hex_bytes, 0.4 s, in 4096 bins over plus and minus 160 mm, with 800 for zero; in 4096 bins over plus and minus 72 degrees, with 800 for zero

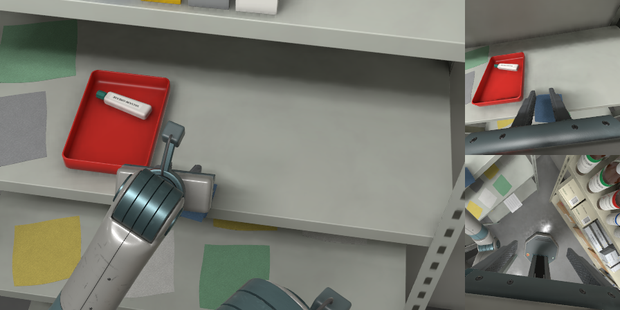R 20 726 202, 0 100 0, 59 0 -80, 128. L -69 955 703, 10 70 71, 99 0 -14, 35. Camera 997, 1 79 61, 100 -1 0

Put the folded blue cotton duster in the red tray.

7FD8027FF80080080000082B8117AF800800800B9A
